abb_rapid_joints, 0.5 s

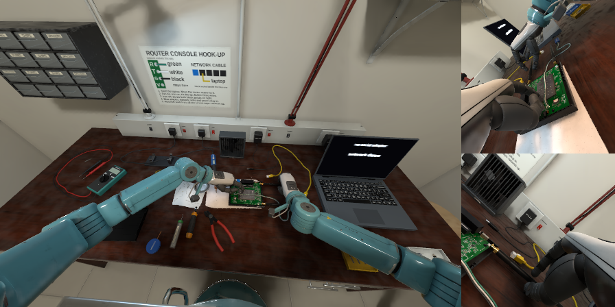R joints 32 41 -66 105 -28 -57 86, 524 -185 771, 47 0 -88, 88 -1 47, 5, tips 16 33 124, 16 61 126, 6 44 74. L joints 44 26 -57 87 67 -49 -34, 483 36 764, 4 -14 -99, -32 94 -15, 0, tips 33 -78 95, 29 -110 121, 5 -40 64. Torso joints 287. Base. Head 3 47. Camera 155 5 1343, 69 4 -73, 6 -100 0
T_ROB_R: MoveAbsJ [32.4,40.7,-65.6,104.9,-27.8,-57.3,86.5], vmax, fine, tool0;
T_ROB_R: g_MoveTo 4.7;
T_ROB_R: Set_thumb [15.5,32.9,124.0];
T_ROB_R: Set_index [15.5,61.3,125.6];
T_ROB_R: Set_middle [6.4,43.9,74.3];
T_ROB_L: MoveAbsJ [44.3,26.4,-57.0,86.7,67.2,-48.6,-33.9], vmax, fine, tool0;
T_ROB_L: g_MoveTo 0.0;
T_ROB_L: Set_thumb [32.5,-77.9,94.6];
T_ROB_L: Set_index [28.8,-110.0,121.2];
T_ROB_L: Set_middle [5.4,-40.3,63.8];
Set_torso [287.3];
Set_base [0.0,0.0,0.0];
Set_head [3.4,46.7];

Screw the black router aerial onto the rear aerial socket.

T_ROB_R: MoveAbsJ [32.4,40.7,-65.6,104.7,-27.8,-57.2,86.5], vmax, fine, tool0;
T_ROB_R: g_MoveTo 0.0;
T_ROB_R: Set_thumb [15.3,37.8,124.3];
T_ROB_R: Set_index [16.9,51.8,125.8];
T_ROB_R: Set_middle [6.4,44.0,74.4];
T_ROB_L: MoveAbsJ [44.4,26.2,-57.2,86.5,66.8,-48.9,-33.6], vmax, fine, tool0;
T_ROB_L: Set_thumb [33.3,-78.1,94.3];
T_ROB_L: Set_index [28.5,-108.8,121.7];
T_ROB_L: Set_middle [5.4,-40.3,63.7];
Set_base [0.0,0.2,0.0];
Set_head [3.3,46.7];
